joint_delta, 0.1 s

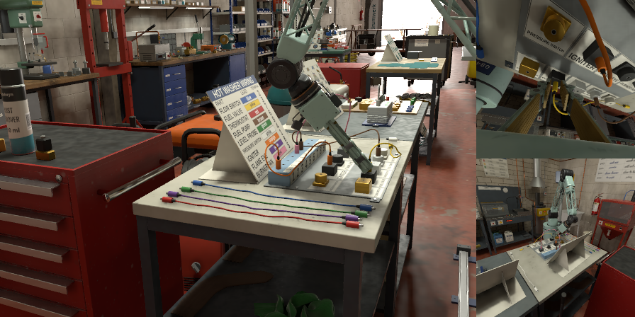R joints 21 35 118 -29 62 -21, 447 -321 923, -59 -23 -77, 37 -93 0, 26. Torso joints 46. Base. Camera 231 980 1315, 40 -87 -28, -91 -41 -3

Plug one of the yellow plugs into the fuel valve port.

R499500498501502499501 B500500500
